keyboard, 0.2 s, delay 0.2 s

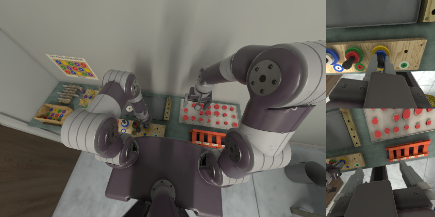R 168 555 317, 0 100 0, 99 0 -16, 94. L -122 791 302, 0 100 -1, 92 0 -39, 20. Base. Camera 874, 0 88 48, 100 0 0

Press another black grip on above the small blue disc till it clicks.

R> s1 L> f3 x20
